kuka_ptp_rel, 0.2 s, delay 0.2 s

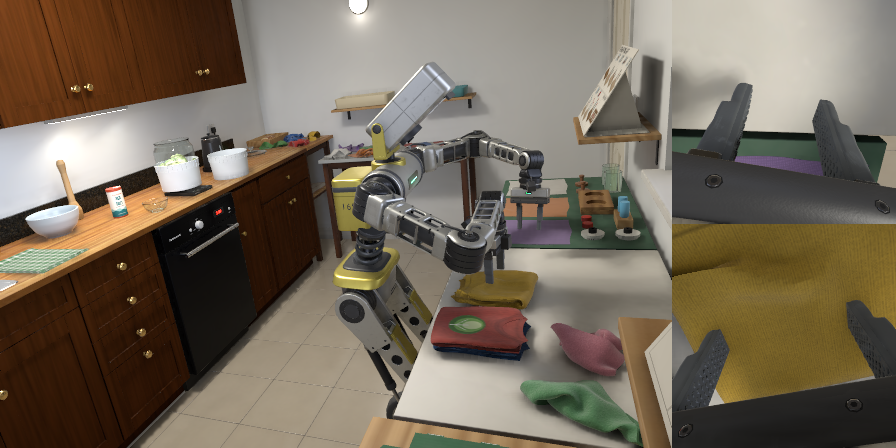R joints 72 30 -82 119 -105 97 99, 340 -68 865, 0 0 -100, 22 98 0, 90. L joints 91 55 -95 106 99 -79 -49, 424 198 907, -4 -20 -98, -98 17 0, 47. Torso joints 375. Base. Camera 479 -1436 1501, -39 87 -31, 92 36 -14

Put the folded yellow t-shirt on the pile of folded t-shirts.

R: PTP_REL {A1 0.74, A2 0.79, A3 -0.04, A4 0.37, A5 0.20, A6 -0.23, A7 -6.07}
R: GRIP(79.9)
L: PTP_REL {A1 -0.51, A2 -1.44, A3 0.19, A4 0.06, A5 -0.29, A6 0.68, A7 1.48}
